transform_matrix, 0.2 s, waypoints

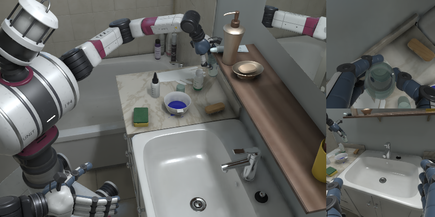R 482 -110 320, 38 88 -28, 92 -39 0, 126, tips 0 -75 145, 23 74 147, 0 74 147, -23 74 147. L 416 731 190, 41 26 -87, 9 -96 -25, 32, tips 0 25 144, 23 -4 146, 0 -25 146, -23 -17 147. Camera 893 -461 1084, -38 62 -68, 85 53 1
right matrix: 0.110 0.920 0.377 0.482 0.263 -0.392 0.882 -0.110 0.959 0.002 -0.285 0.320; gripper: 0.126; thumb: 0.000 -0.075 0.145; index: 0.023 0.074 0.147; middle: 0.000 0.074 0.147; ring: -0.023 0.074 0.147
left matrix: 0.909 0.092 0.407 0.416 -0.020 -0.965 0.262 0.731 0.417 -0.247 -0.875 0.190; gripper: 0.032; thumb: 0.000 0.025 0.144; index: 0.023 -0.004 0.146; middle: 0.000 -0.025 0.146; ring: -0.023 -0.017 0.147

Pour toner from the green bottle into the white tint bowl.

right matrix: 0.110 0.920 0.377 0.482 0.263 -0.393 0.881 -0.110 0.959 0.002 -0.285 0.320
left matrix: 0.916 -0.048 0.398 0.406 -0.172 -0.944 0.281 0.716 0.362 -0.325 -0.873 0.207; gripper: 0.017; thumb: 0.000 -0.006 0.129; index: 0.023 0.009 0.139; middle: 0.000 -0.006 0.139; ring: -0.023 0.004 0.138
